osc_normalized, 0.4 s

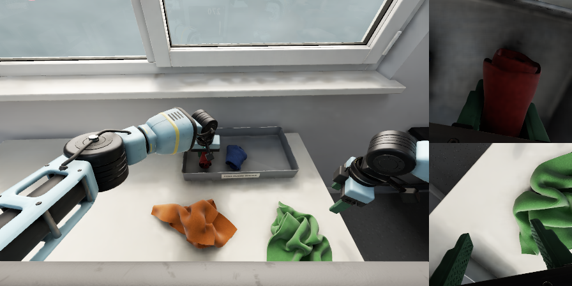R 373 -356 902, 0 0 -100, -87 49 0, 70. L 599 37 800, 9 1 -100, -1 100 1, 31. Base. Head 0 48. Camera 155 0 1380, 67 0 -74, 0 -100 0

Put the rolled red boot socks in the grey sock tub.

[0.000, 0.000, 0.000, 0.000, 0.000, 0.000, -0.28, 0.000, -0.112, -0.080, 0.000, 0.000, 0.000, 0.43, 0.000, 0.000, 0.000, 0.000, 0.000]
